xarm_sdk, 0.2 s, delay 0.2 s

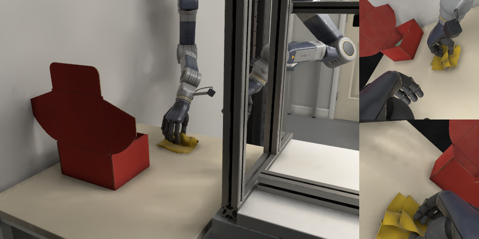R 395 -81 25, 3 0 -100, 100 1 3, 24, tips 15 27 124, 21 66 125, 4 66 125, -13 67 122, -28 68 109. L 365 133 133, 0 0 -100, -67 74 0, 39, tips 15 -20 124, 21 -74 125, 4 -74 125, -13 -75 122, -28 -76 109. Base. Camera 1452 559 549, -81 -49 -34, -51 86 -3
right.set_servo_cartesian([394.7, -81.4, 25.3, 178.0, 0.1, 90.4])
right.set_gripper_position(210)
right.move_thumb(14.6, 27.2, 124.1)
right.move_index(20.9, 65.9, 125.3)
right.move_middle(4.2, 66.0, 125.4)
right.move_ring(-12.8, 67.2, 121.5)
right.move_little(-27.9, 68.4, 109.0)
left.set_servo_cartesian([364.9, 133.2, 133.0, 179.8, 0.0, -137.9])
left.set_gripper_position(348)
left.move_thumb(14.8, -19.8, 124.1)
left.move_index(21.2, -74.1, 125.5)
left.move_middle(3.9, -74.0, 125.5)
left.move_ring(-12.7, -75.2, 121.9)
left.move_little(-28.0, -76.5, 109.2)
base.move(0.0, 0.0, 0.0)

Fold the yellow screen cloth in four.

right.set_servo_cartesian([394.6, -80.5, 33.5, 178.0, 0.1, 90.4])
right.set_gripper_position(212)
right.move_thumb(14.8, 27.7, 124.1)
right.move_index(20.8, 66.4, 125.3)
right.move_middle(4.2, 66.1, 125.4)
right.move_ring(-12.7, 67.3, 121.5)
right.move_little(-27.8, 68.5, 109.0)
left.set_servo_cartesian([365.0, 133.2, 133.0, 179.8, 0.0, -137.9])
left.set_gripper_position(345)
left.move_thumb(15.0, -20.2, 124.2)
left.move_index(21.2, -73.3, 125.4)
left.move_middle(4.0, -74.1, 125.4)
left.move_ring(-12.6, -75.3, 121.8)
left.move_little(-28.0, -76.6, 109.2)
base.move(-0.2, 0.0, 0.0)
